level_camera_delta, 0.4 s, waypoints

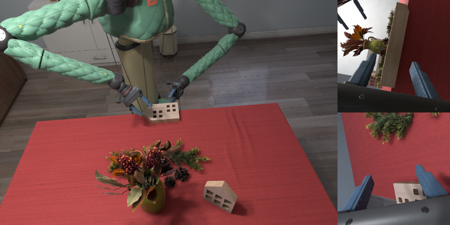R -167 870 835, 66 66 -36, -72 69 -7, 73. L -38 1033 1066, -44 0 -90, 0 100 0, 60. Camera 1049, -3 73 68, 100 5 0

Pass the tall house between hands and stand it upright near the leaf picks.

R455456484483506462497 L500500500
